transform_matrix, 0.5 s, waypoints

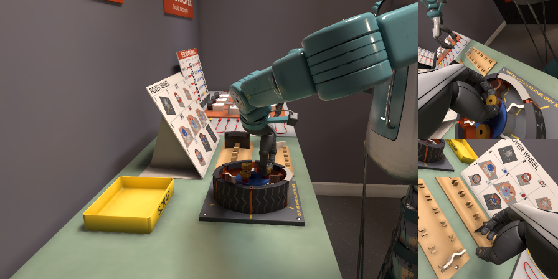R 381 -374 108, 0 0 -100, 94 34 0, 24, tips 15 27 124, 24 66 125, 6 66 125. L 403 53 77, 0 2 -100, 18 98 2, 16, tips 15 -32 124, 24 -63 125, 6 -63 124. Base. Camera 421 888 387, 13 -95 -27, -99 -13 -2
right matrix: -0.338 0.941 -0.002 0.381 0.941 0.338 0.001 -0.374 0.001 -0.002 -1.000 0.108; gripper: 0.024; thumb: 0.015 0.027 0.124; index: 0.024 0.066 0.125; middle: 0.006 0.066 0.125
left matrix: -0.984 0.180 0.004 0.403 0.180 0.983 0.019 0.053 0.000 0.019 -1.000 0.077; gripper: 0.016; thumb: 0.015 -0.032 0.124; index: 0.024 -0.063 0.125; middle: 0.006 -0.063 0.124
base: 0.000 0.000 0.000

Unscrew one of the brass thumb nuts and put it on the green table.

right matrix: -0.338 0.941 -0.002 0.381 0.941 0.338 0.000 -0.374 0.001 -0.002 -1.000 0.108
left matrix: -0.832 -0.555 -0.006 0.403 -0.555 0.832 0.010 0.052 -0.001 0.011 -1.000 0.078; gripper: 0.001; thumb: 0.017 -0.049 0.118; index: 0.023 -0.054 0.122; middle: 0.006 -0.055 0.121
base: -0.001 0.000 0.000
